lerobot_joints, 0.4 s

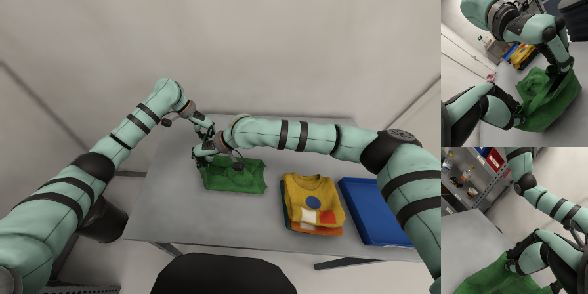R joints 78 33 -75 98 98 -44 -2, 420 98 143, 1 19 -98, 3 98 19, 0, tips 11 30 105, 21 38 104, 3 41 105. L joints 57 31 -30 75 115 -103 -22, 538 97 143, -1 -2 -100, 3 100 -2, 2, tips 13 -28 105, 19 -41 105, 3 -44 106. Torso joints 269. Base. Camera 126 7 592, 64 6 -77, 8 -100 -1
{"right_j1.pos": 77.7, "right_j2.pos": 33.1, "right_j3.pos": -75.5, "right_j4.pos": 97.8, "right_j5.pos": 98.0, "right_j6.pos": -43.5, "right_j7.pos": -2.3, "right_grip.pos": 0, "right_thumb_x.pos": 11.4, "right_thumb_y.pos": 30.3, "right_thumb_z.pos": 104.8, "right_index_x.pos": 21.3, "right_index_y.pos": 38.2, "right_index_z.pos": 104.3, "right_middle_x.pos": 2.8, "right_middle_y.pos": 40.7, "right_middle_z.pos": 105.0, "left_j1.pos": 57.4, "left_j2.pos": 31.0, "left_j3.pos": -29.6, "left_j4.pos": 74.9, "left_j5.pos": 114.7, "left_j6.pos": -102.6, "left_j7.pos": -22.1, "left_grip.pos": 2, "left_thumb_x.pos": 13.0, "left_thumb_y.pos": -28.4, "left_thumb_z.pos": 105.0, "left_index_x.pos": 18.7, "left_index_y.pos": -41.5, "left_index_z.pos": 105.3, "left_middle_x.pos": 2.6, "left_middle_y.pos": -43.7, "left_middle_z.pos": 105.7, "t1.pos": 269.5, "forward.pos": 0.0, "left.pos": 0.0, "turn_left.pos": 0.0}

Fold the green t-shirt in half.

{"right_j1.pos": 73.0, "right_j2.pos": 42.1, "right_j3.pos": -72.6, "right_j4.pos": 104.7, "right_j5.pos": 101.9, "right_j6.pos": -42.6, "right_j7.pos": -9.0, "right_grip.pos": 0, "right_thumb_x.pos": 14.7, "right_thumb_y.pos": 49.1, "right_thumb_z.pos": 97.9, "right_index_x.pos": 15.8, "right_index_y.pos": 29.0, "right_index_z.pos": 100.0, "right_middle_x.pos": 3.8, "right_middle_y.pos": 35.6, "right_middle_z.pos": 102.3, "left_j1.pos": 61.5, "left_j2.pos": 25.5, "left_j3.pos": -32.9, "left_j4.pos": 73.9, "left_j5.pos": 109.1, "left_j6.pos": -102.2, "left_j7.pos": -16.5, "left_grip.pos": 0, "left_thumb_x.pos": 14.1, "left_thumb_y.pos": -49.1, "left_thumb_z.pos": 97.2, "left_index_x.pos": 16.0, "left_index_y.pos": -28.5, "left_index_z.pos": 99.3, "left_middle_x.pos": 3.5, "left_middle_y.pos": -37.0, "left_middle_z.pos": 102.2, "t1.pos": 268.9, "forward.pos": 0.0, "left.pos": 0.0, "turn_left.pos": 0.0}
